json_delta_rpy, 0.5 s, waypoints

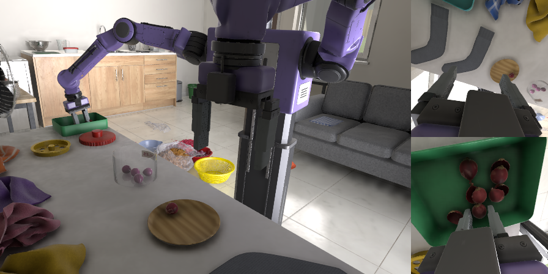R 282 -731 813, -18 4 -98, -96 19 19, 36. L 625 240 1074, 0 0 -100, 0 -100 0, 94. Base. Camera 963 430 1234, -77 -54 -35, -58 81 5

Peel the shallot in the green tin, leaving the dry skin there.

{"right": {"position": {"x": -0.5, "y": -0.2, "z": -0.2}, "rotation": {"roll": 0.0, "pitch": -0.1, "yaw": 0.0}, "grip": 0.32}, "left": {"position": {"x": -0.2, "y": -0.1, "z": 0.2}}, "base": {"forward": 0.1, "left": 0.0, "turn_left": 0.0}}
